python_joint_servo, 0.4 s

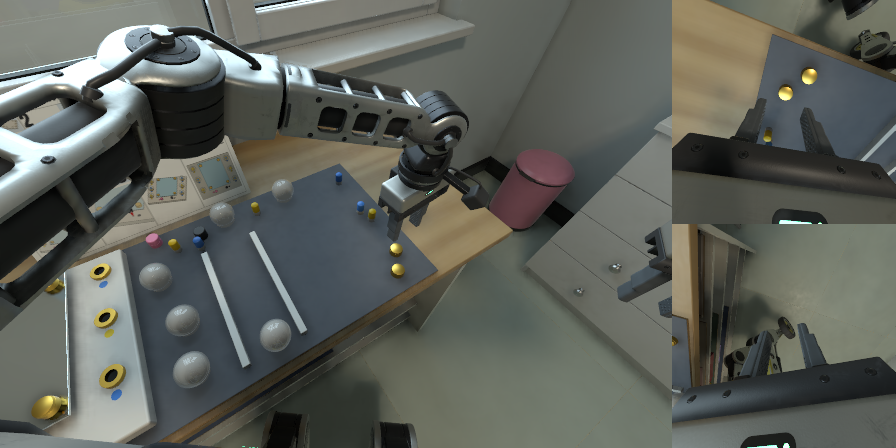R joints 98 94 -104 126 85 -85 55, 300 -385 155, 0 0 -100, -38 -92 0, 36. L joints 88 -7 -108 65 -84 73 113, 445 -93 92, 0 0 -100, -65 76 0, 46. Torso joints 403. Base. Head 5 52. Camera 115 6 509, 61 5 -79, 8 -100 0
right.servo_j([1.704, 1.649, -1.823, 2.207, 1.489, -1.478, 0.955])
right.gripper.move(0.036)
left.servo_j([1.540, -0.130, -1.881, 1.140, -1.463, 1.281, 1.970])
left.gripper.move(0.046)
torso.move(0.403)
base.move(0.000, 0.000, 0.000)
head.move(0.079, 0.907)

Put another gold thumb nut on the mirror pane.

right.servo_j([1.704, 1.647, -1.823, 2.205, 1.490, -1.479, 0.954])
left.servo_j([1.518, -0.131, -1.895, 1.134, -1.477, 1.262, 1.970])
base.move(0.000, 0.000, 0.001)
